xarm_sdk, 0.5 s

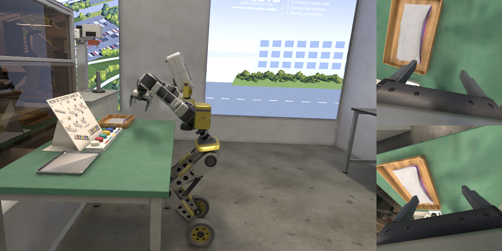R 394 -274 154, 22 29 -93, -97 0 -23, 106. L 391 -68 153, 23 -30 -93, -97 -1 -23, 106. Base. Camera 101 1837 460, -4 -97 -22, -100 3 5
right.set_servo_cartesian([393.6, -274.5, 153.8, -166.3, 16.5, -85.9])
right.set_gripper_position(822)
left.set_servo_cartesian([390.8, -68.2, 153.1, -165.8, -17.0, -93.5])
left.set_gripper_position(822)
base.move(0.0, 0.0, 0.0)

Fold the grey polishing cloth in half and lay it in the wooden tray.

right.set_servo_cartesian([375.1, -274.2, 165.2, -167.8, 16.4, -86.3])
right.set_gripper_position(850)
left.set_servo_cartesian([372.2, -67.7, 164.5, -167.2, -16.8, -93.1])
left.set_gripper_position(846)
